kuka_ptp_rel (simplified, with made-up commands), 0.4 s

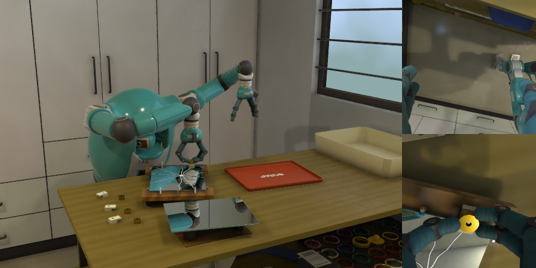R joints 118 39 -64 107 -84 100 -158, 424 16 63, 1 0 -100, 30 96 0, 15, tips 0 -18 130, 12 14 131, -12 15 131. L joints 127 137 -70 127 -61 109 -67, 270 450 170, -1 0 -100, 0 -100 0, 126, tips 0 75 145, 12 -74 147, -12 -74 147. Torso joints 341. Base. Camera 1816 -1011 640, -76 59 -26, 61 79 0

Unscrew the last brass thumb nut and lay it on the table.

R: PTP_REL {A1 -0.21, A2 0.07, A3 0.04, A4 0.00, A5 -0.04, A6 -0.22, A7 -0.72}
R: GRIP(25.7)
R: SET_thumb({thumb_x 0.0, thumb_y -11.4, thumb_z 2.2})
R: SET_index({index_x 0.0, index_y 10.9, index_z 2.1})
R: SET_middle({middle_x 0.0, middle_y 9.6, middle_z 2.2})
